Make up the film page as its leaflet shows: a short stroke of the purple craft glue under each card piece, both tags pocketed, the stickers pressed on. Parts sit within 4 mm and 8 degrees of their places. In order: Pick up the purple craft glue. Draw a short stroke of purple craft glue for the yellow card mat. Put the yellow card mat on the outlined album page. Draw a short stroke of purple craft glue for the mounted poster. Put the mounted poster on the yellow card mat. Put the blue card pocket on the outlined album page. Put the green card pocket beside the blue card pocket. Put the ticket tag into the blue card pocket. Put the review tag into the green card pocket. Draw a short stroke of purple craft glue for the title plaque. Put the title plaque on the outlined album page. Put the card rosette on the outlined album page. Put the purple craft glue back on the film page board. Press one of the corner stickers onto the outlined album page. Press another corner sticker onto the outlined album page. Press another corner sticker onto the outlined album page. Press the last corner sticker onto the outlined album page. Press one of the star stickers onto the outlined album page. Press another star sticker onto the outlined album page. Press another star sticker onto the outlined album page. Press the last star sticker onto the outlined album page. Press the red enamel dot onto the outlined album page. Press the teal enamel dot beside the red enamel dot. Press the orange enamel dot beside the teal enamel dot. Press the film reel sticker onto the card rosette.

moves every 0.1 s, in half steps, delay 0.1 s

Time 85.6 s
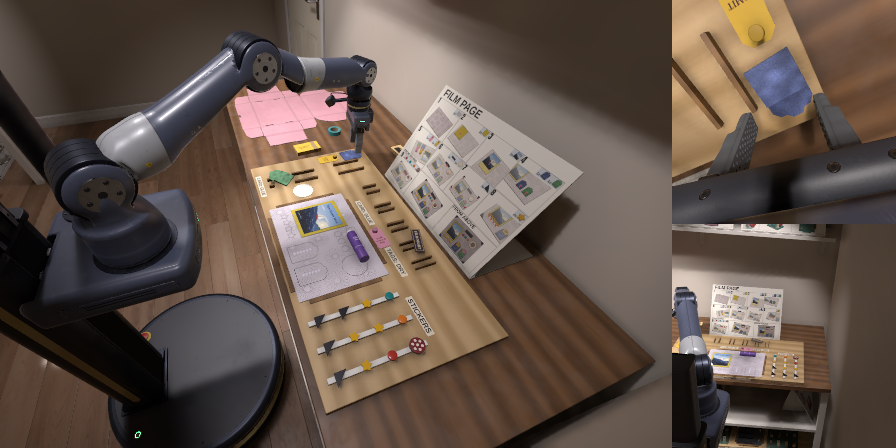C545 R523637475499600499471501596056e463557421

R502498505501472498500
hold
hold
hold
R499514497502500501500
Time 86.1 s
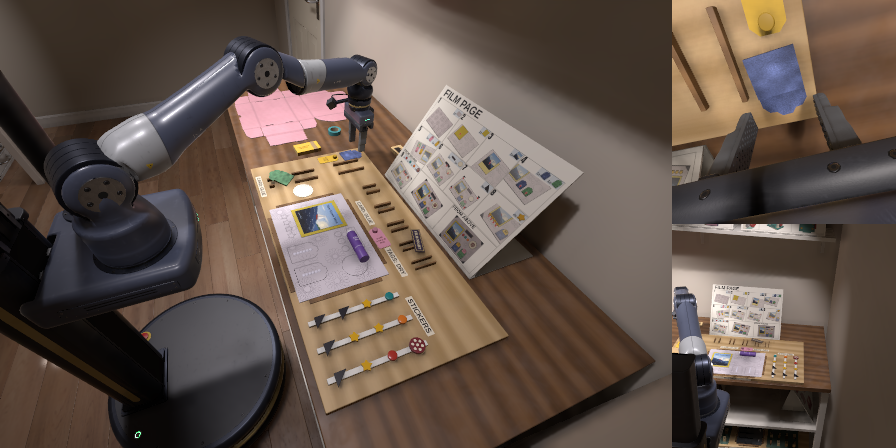C545 R524637476500600499459501591056e463558421

R499530497
R499532497
R499524497
R497514501500498500500
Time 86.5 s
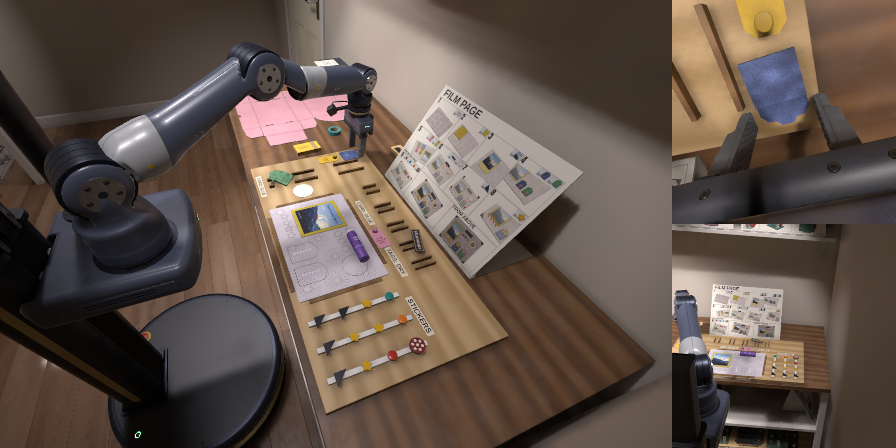C545 R524643476499600500459500591056e463561421

R495508502500494500500
R493504506500490500500
R493500506500490500500
hold
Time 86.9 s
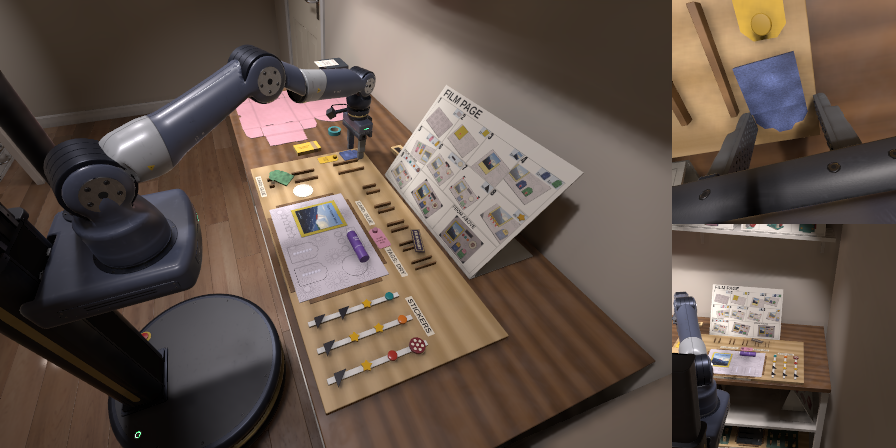C545 R523645477499600499453500588056e463562422

R497498501
hold
hold
hold
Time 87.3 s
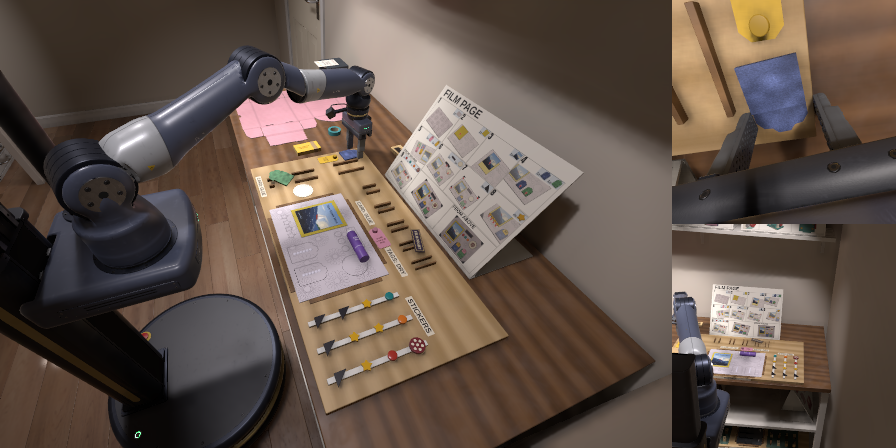C545 R523645477499600499453500588056e463563423

R494498493500506500500
R490498489500512500500
R485498489500510500500
R485496491
R488496492
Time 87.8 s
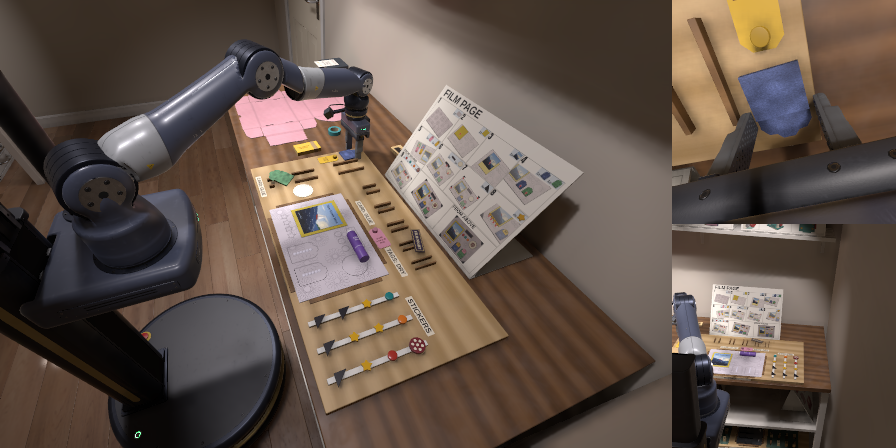C545 R521645476499600499459500591056e462558422

R495498496
hold
hold
R499498497502500501489
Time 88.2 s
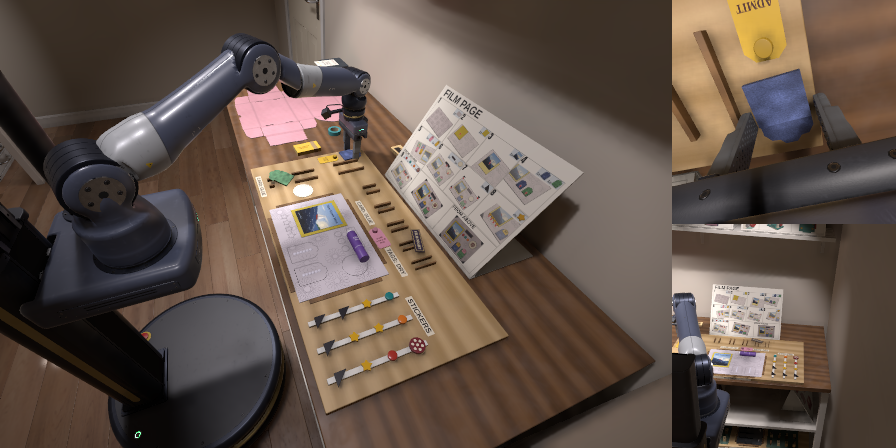C545 R520645475499600499459500591056e462557422

hold
R499496497501500498500
hold
hold
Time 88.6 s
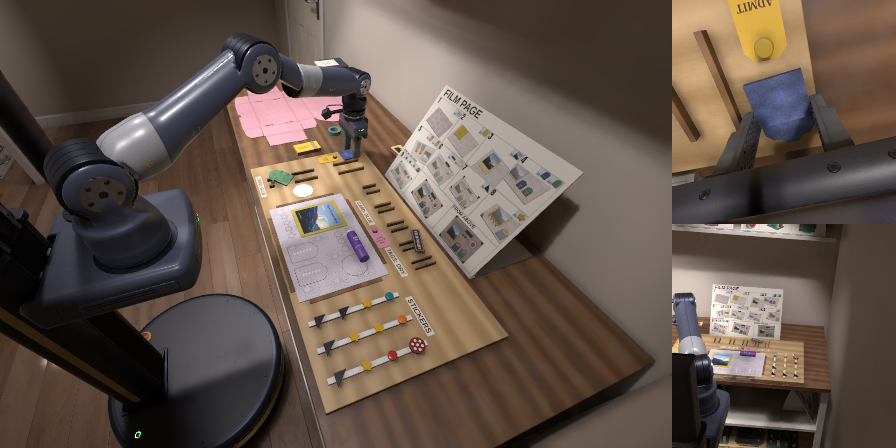C545 R520644475499600500459500591049e461556421

R499500497500500500495
hold
hold
hold
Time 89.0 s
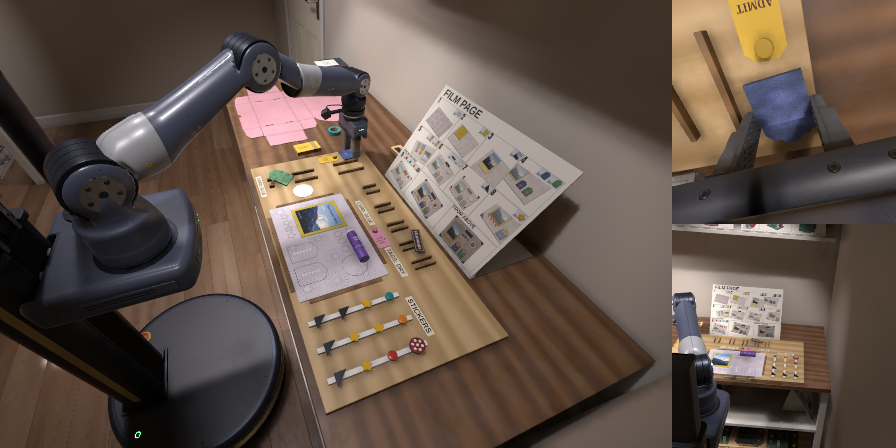C545 R520645475499600500459500591049e462556421

R499470497
R497446488
R486446449
R472464408499502502500
R464478384
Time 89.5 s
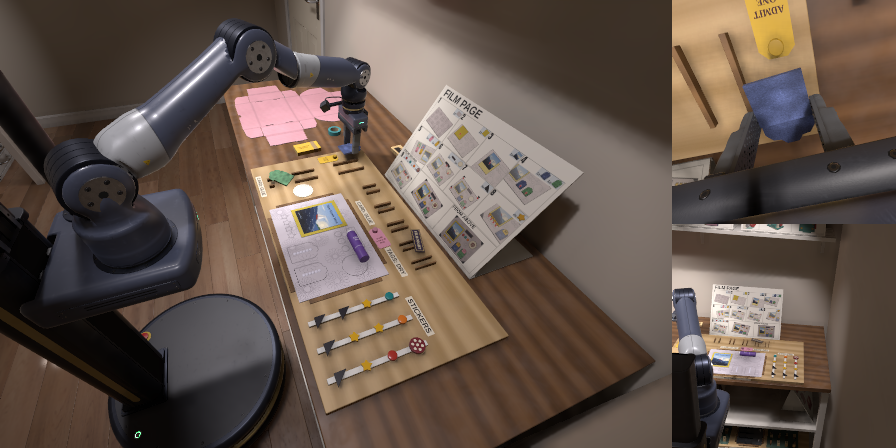C545 R518636468500600500459500591049e459541415

R461490376500502500500
R462496374500502500500
R461498371
R461498371497502501500
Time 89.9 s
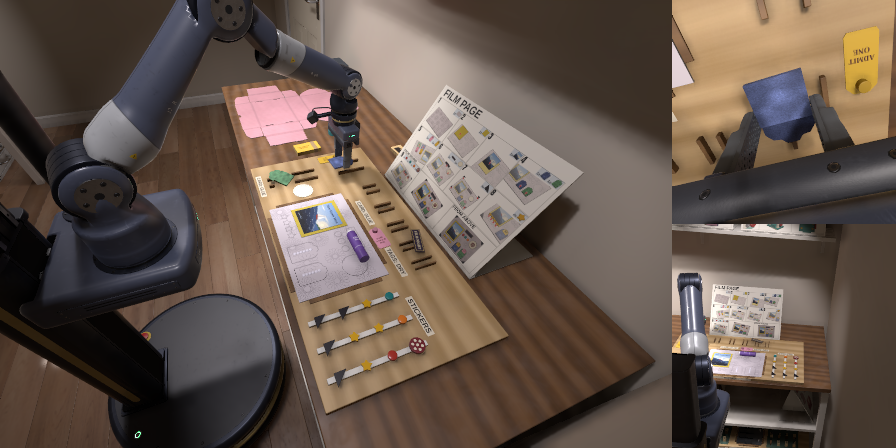C545 R509634439499600501460499592049e454523401

R461496371
R462496374499502502500
R462498374500504500500
R463498377
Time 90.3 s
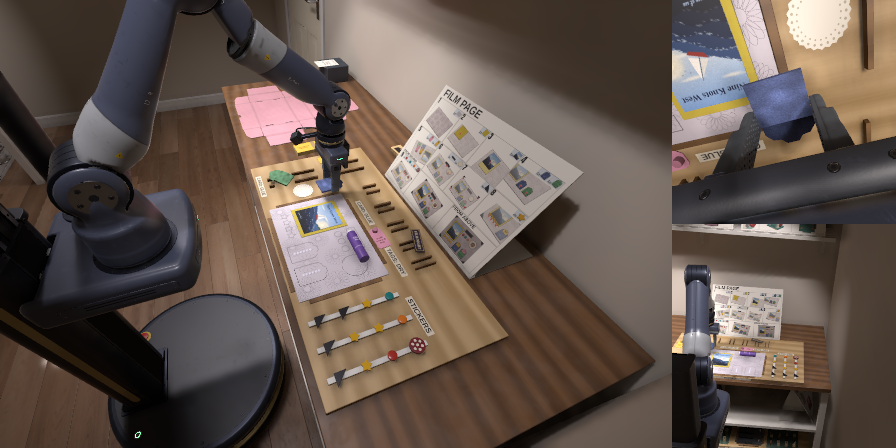C545 R500634411499600501462499593049e449513386

R462496374
R464496375499502502500
R463498377
R464504384497502501500
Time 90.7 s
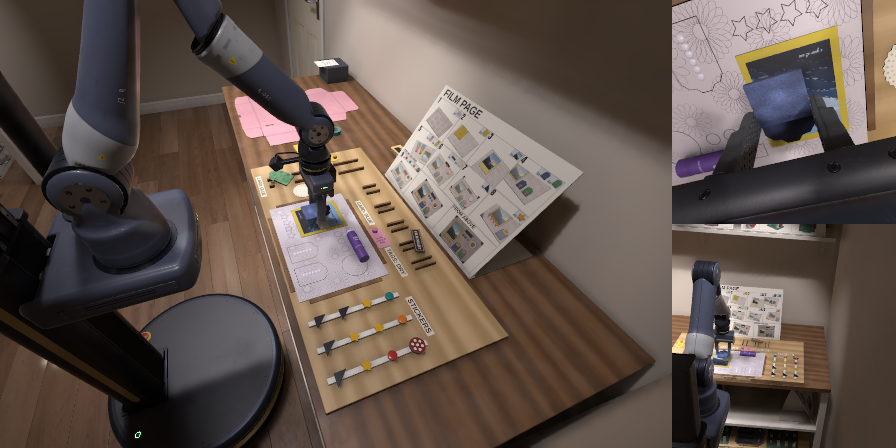C545 R493634388499600501464499593049e444506373

R469514397
R482530434
R493540472
R500528496
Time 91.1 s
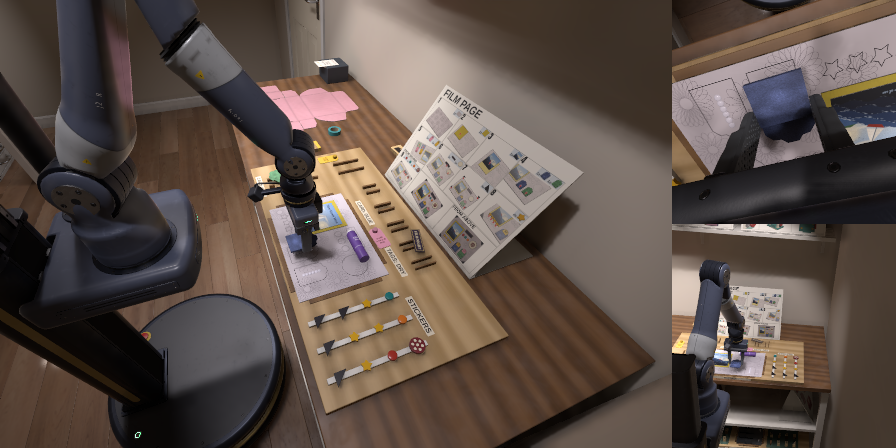C545 R487638370499600500464499593049e446507366

hold
hold
hold
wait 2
R500500500
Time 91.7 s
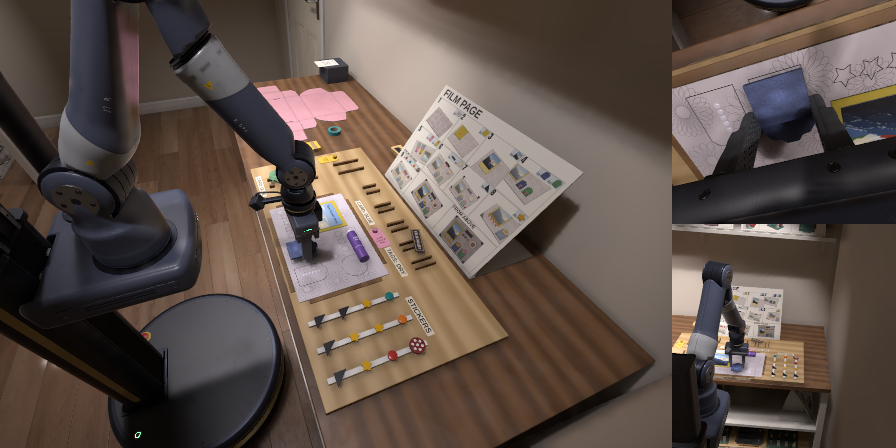C545 R487641370499600500464500593049e447508366

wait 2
R500500500
hold
R498502499
R498508499501502498500
R500516500
R500518500
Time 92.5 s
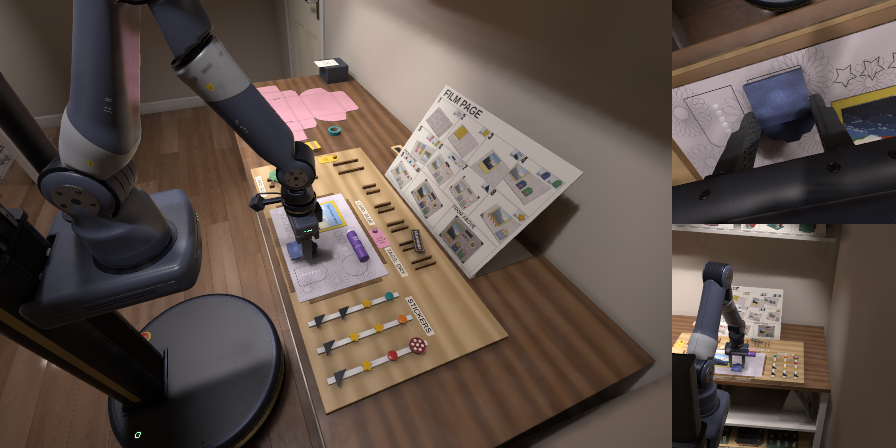C545 R487642370499600500465500594049e449509367

R500514500
R498506499
R498504499
hold
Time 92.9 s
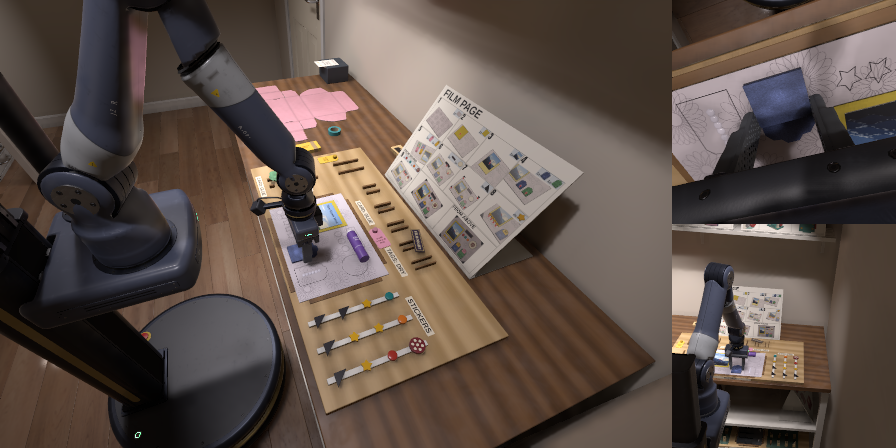C545 R487644370499600500465500594049e451510367

hold
R498504499500500500510
R498504499500500500506
hold
hold
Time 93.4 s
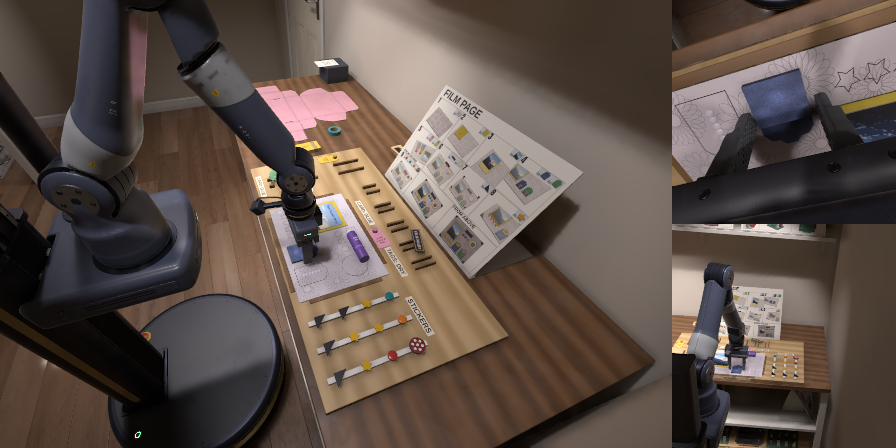C545 R487645370499600500465500594056e451510367

R501502498
R501498498
R499482502
R497458505500502500500
R487448532502510501500
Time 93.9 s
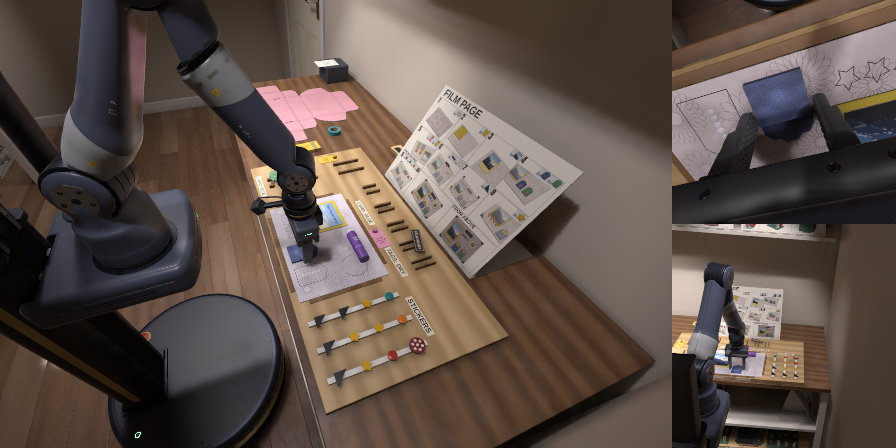C545 R487642370499600500465500594055e447508367

R472458573501522503500
R462474606500530504500
R458486619502534505500
R458490622502536505500
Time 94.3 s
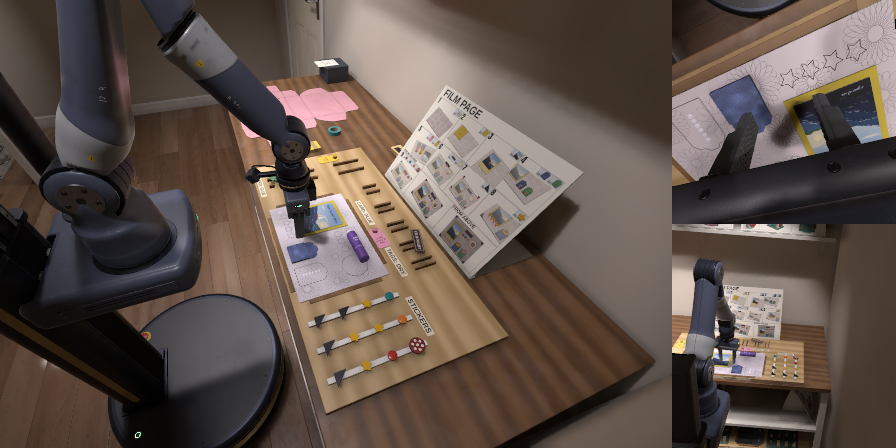C545 R481634388497600500482499598055e439504376

R458490624502538505500
R455490625502538505500
R458490624502536505500
R457492626502536505500
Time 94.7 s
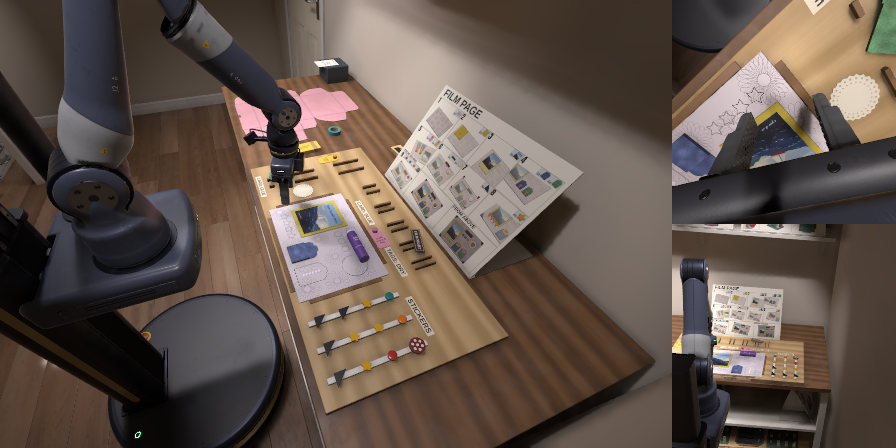C545 R471631418494600501513499599055e434505388

R458492624501538507500
R463492607502532505500
R471494581500524504500
R482496549501516503500
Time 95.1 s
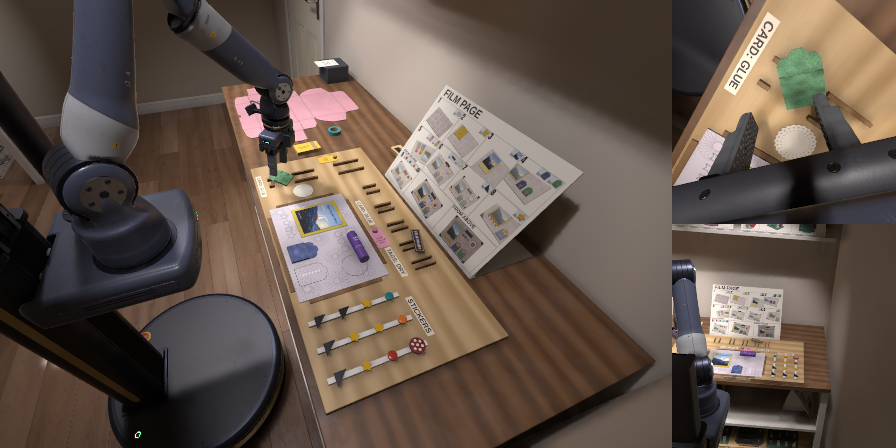C545 R464630439491600503534501594055e431508398

R493498521
hold
hold
hold
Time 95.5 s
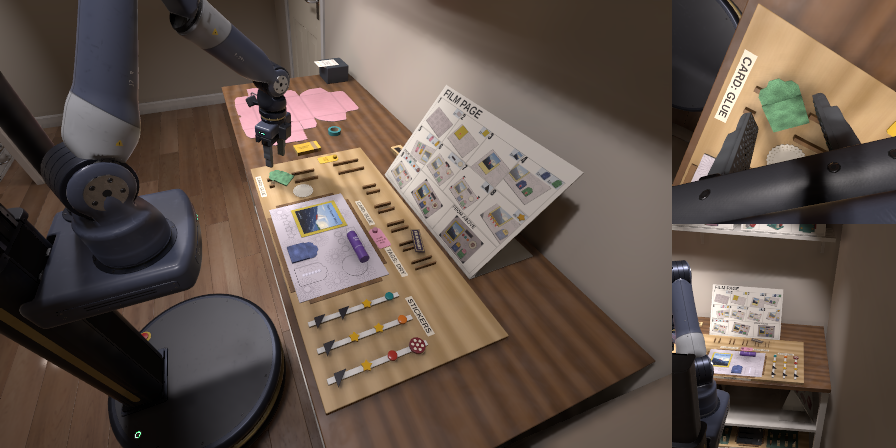C545 R463630444491600503539501592055e431508400

hold
hold
R502498496
hold
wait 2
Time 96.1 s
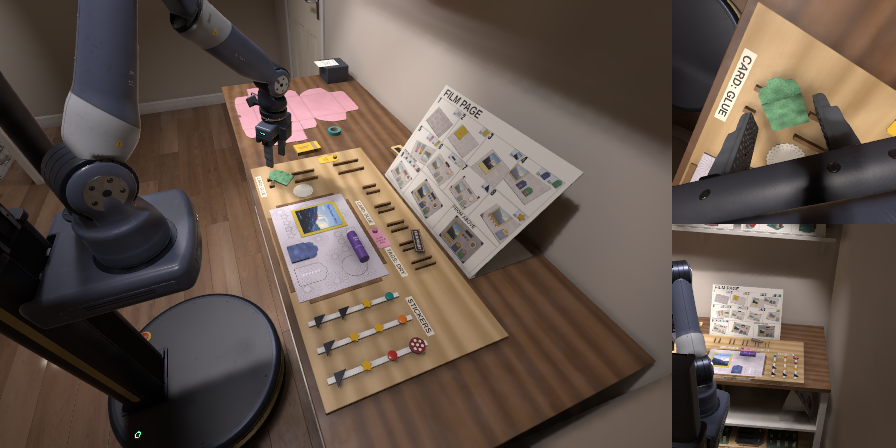C545 R463630444491600503539500592055e431508399

R501520494500500500507
R502540490
R502548490500498500500
R502544492
R499534493
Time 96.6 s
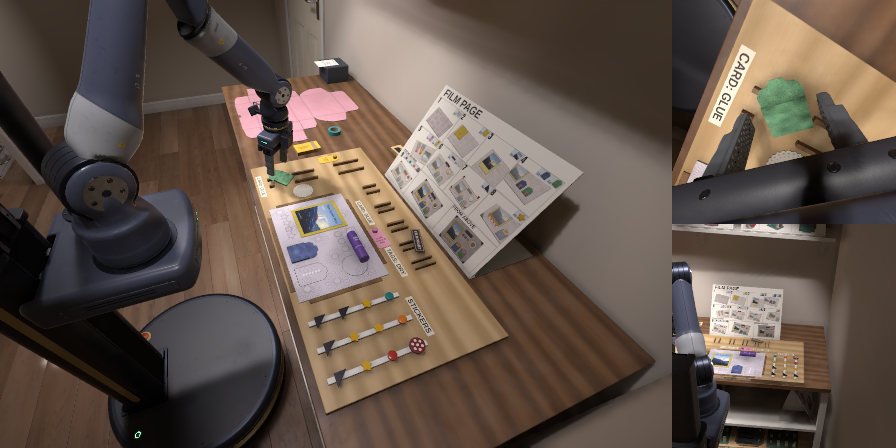C545 R463638442490599503538501593062e435512403

R497522496
R498510499
hold
hold
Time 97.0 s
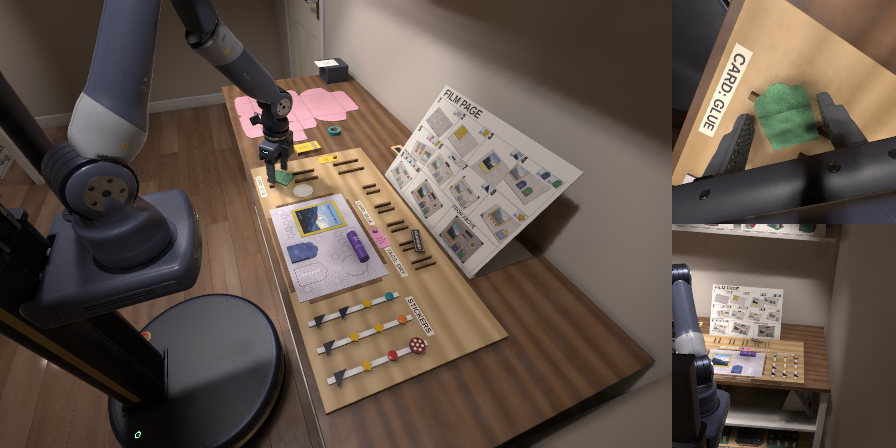C545 R463642442491599503538501593062e437514405

R499500497500500500483
hold
hold
hold
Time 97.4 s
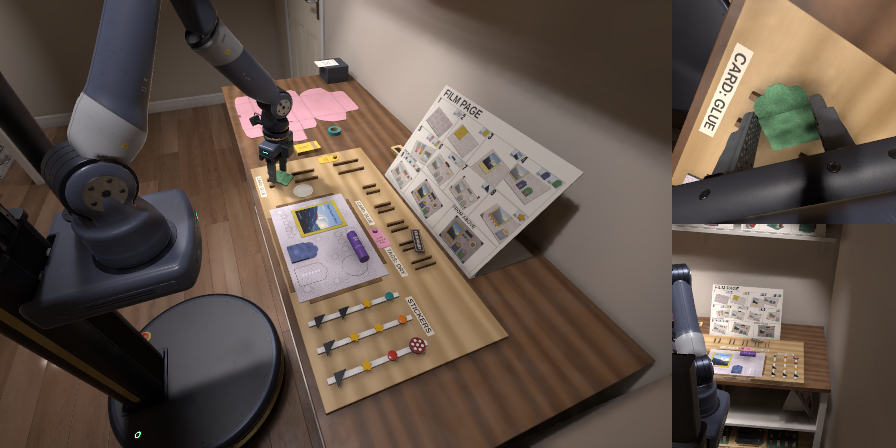C545 R463643442491600503538501593049e437514405

hold
R500500500500500500495
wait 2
R499498497
R499494497
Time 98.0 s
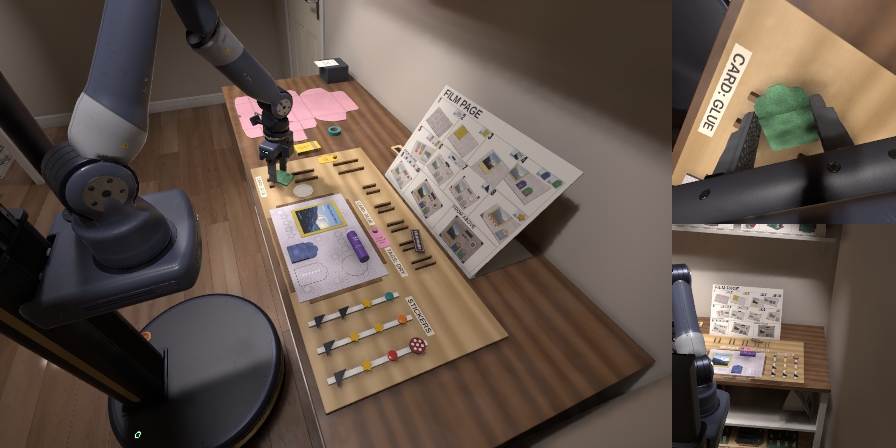C545 R463642442490600503538501593049e437514405

R500472496500502500500
R504450486500510500500
R518450451497536501500
R532466413492566503500
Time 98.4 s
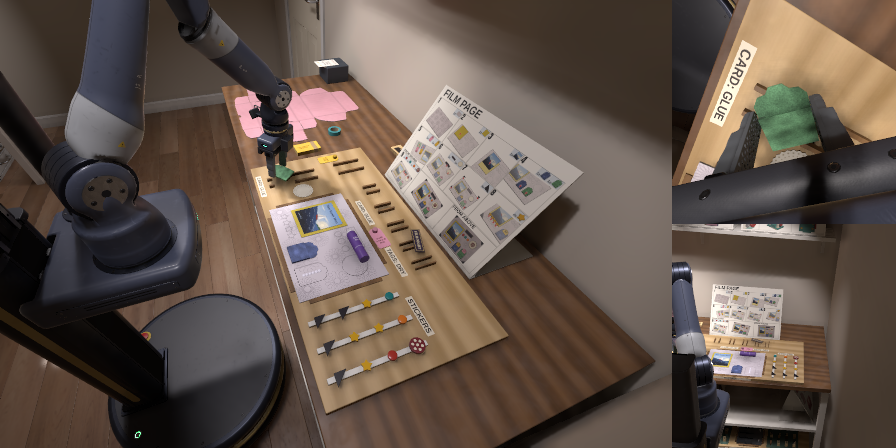C545 R465635438491600503549502587049e434509399

R540484391490584502500
R542496383488590501500
R542500383488590501500
R542500383488592501500
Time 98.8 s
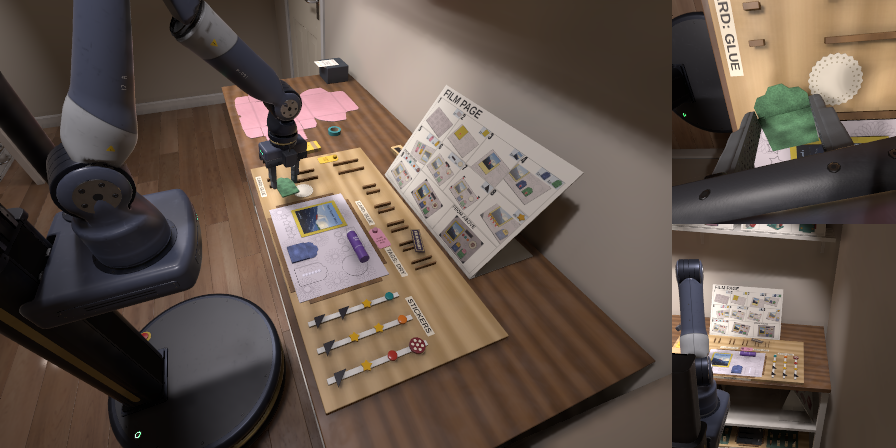C545 R474633413490599502592508539049e437506386

R542502383488592501500
R543502383487592500500
R543500383487590500500
R543500383487590499500
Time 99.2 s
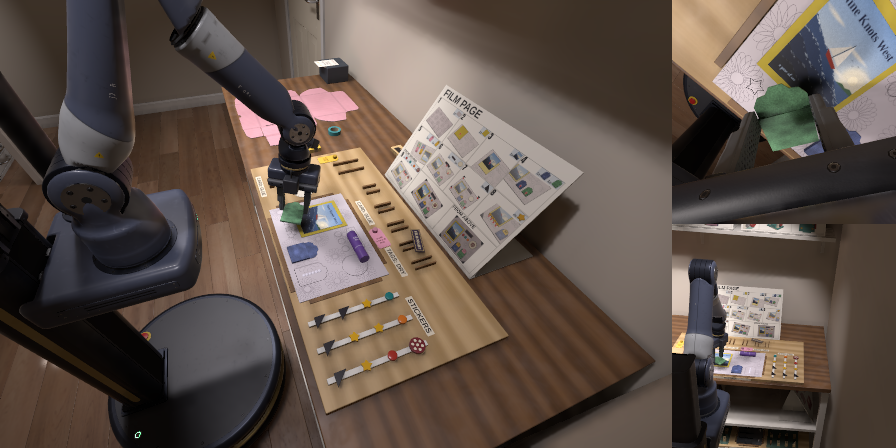C545 R483633388490599500595510470049e442505375

R542502383487592499500
R543502383487592499500
R542506387486588498500
R538514399488578497500
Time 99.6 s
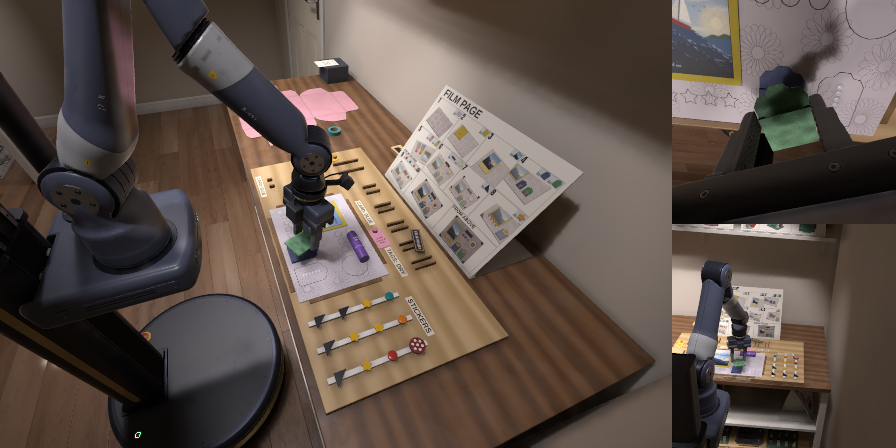C545 R491634363490599498555504416049e447507363

R523532436492548498500
R510542474496520500500
R503530495
hold
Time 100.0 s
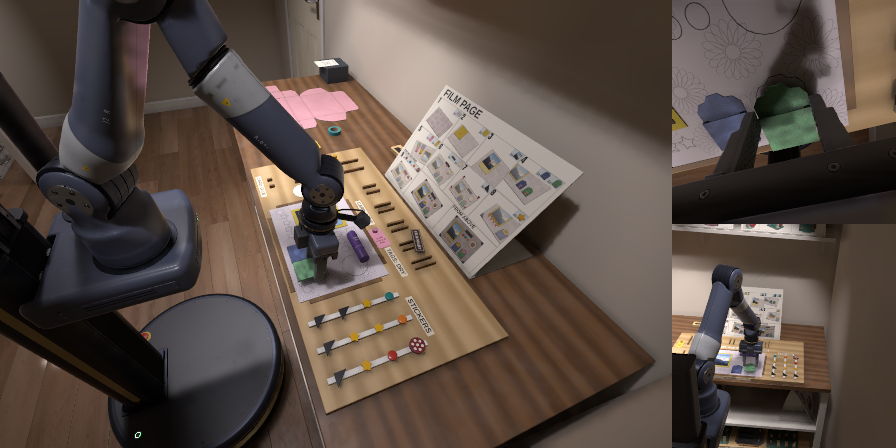C545 R494640355489599497534501406049e453512359

hold
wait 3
R499500502
hold
hold
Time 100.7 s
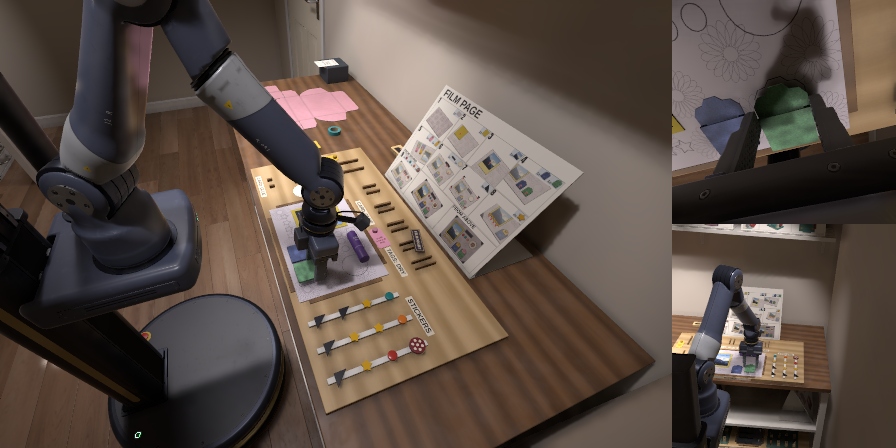C545 R494641355490599497535501406049e454512359

hold
R500508500
R500516500501500498500
R500518500
R500514500
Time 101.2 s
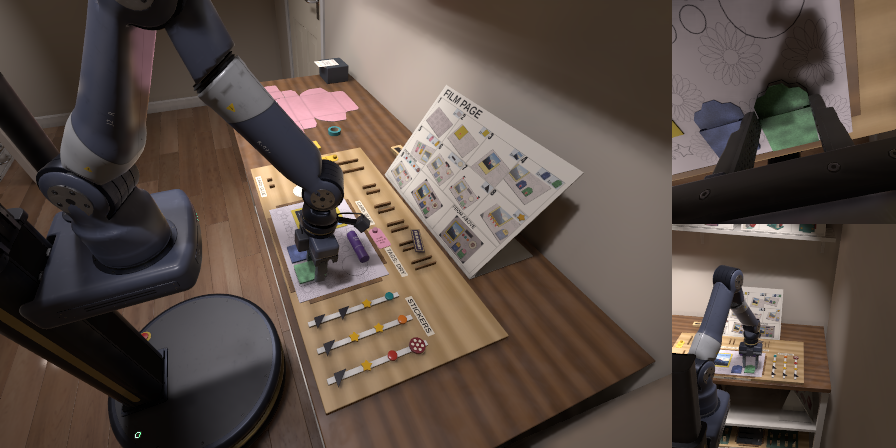C545 R495643355490599497535501406049e455513359

hold
R500504500
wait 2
R500504500500500500510
R500504500500500500506
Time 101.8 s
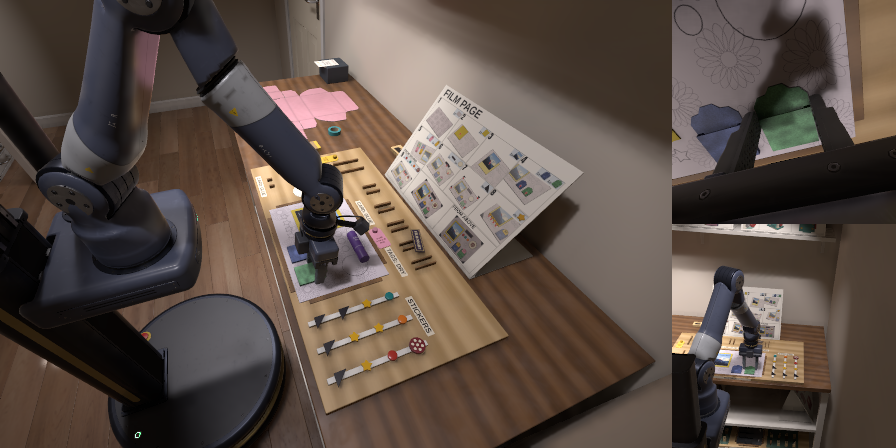C545 R495644355490599497535501406049e456514359

hold
hold
R498500499
R498498499
R500482500500498500500
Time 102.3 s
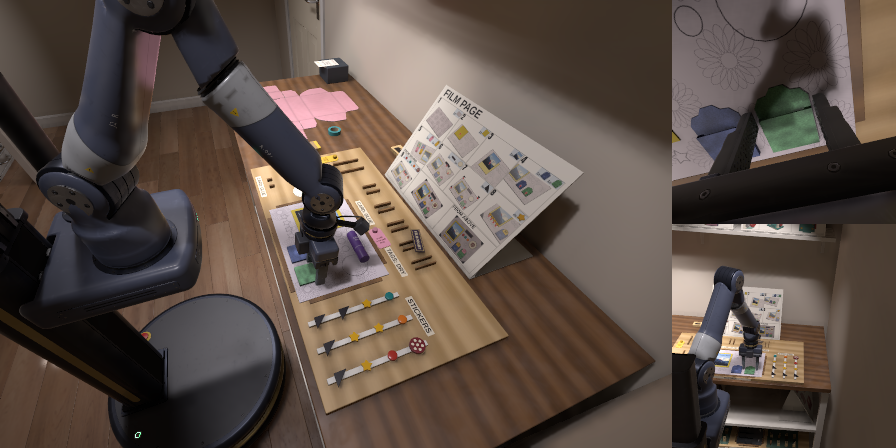C545 R495644355490599497535501406055e456514359

R500458504500496500500
R501452531503476499500
R505464571506446501500
R507480598506426501500
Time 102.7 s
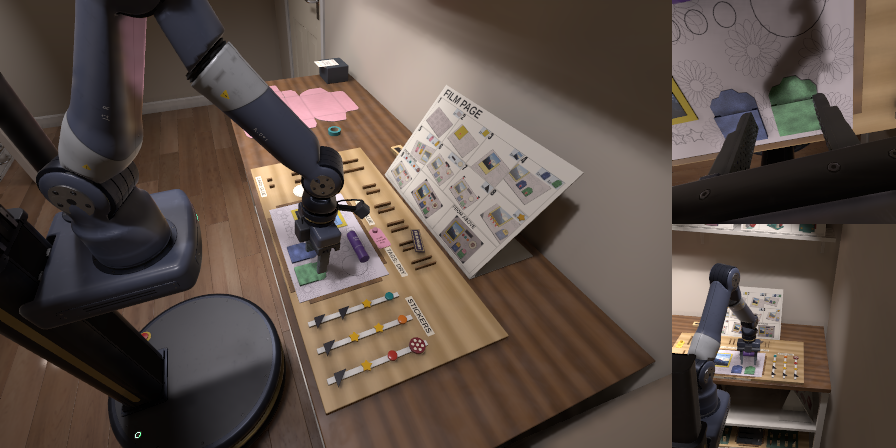C545 R495636363491600497553503415055e450510364

R507488607507418499500
R506494611509414500500
R507496612509414500500
R507498612508414502500
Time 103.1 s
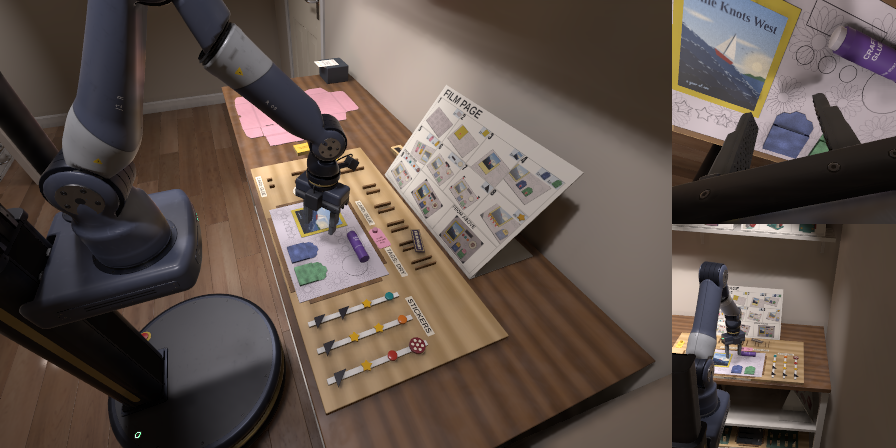C545 R497634387493600497593506464055e449510375

R507496612507412499500
R507496609507414499500
R506496609507414499500
R507496612506414501500
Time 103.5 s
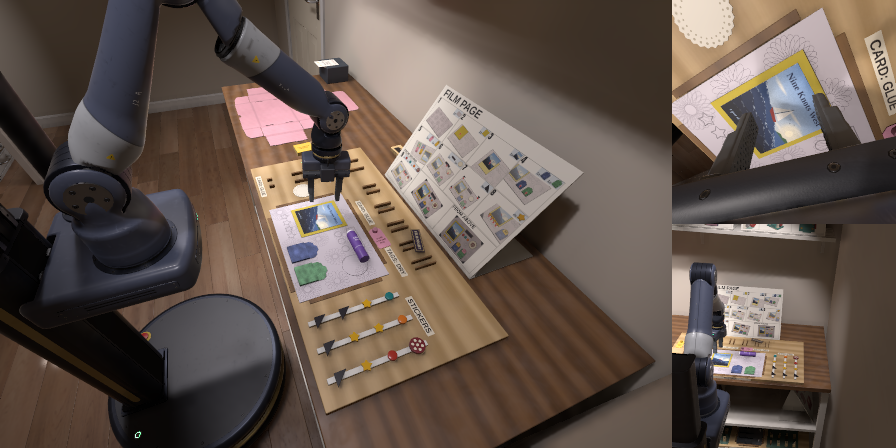C545 R499633411495600498595506530055e450514387

R506496609505416498500
R506496611505414498500
R506496611505414498500
R508496610504412500500
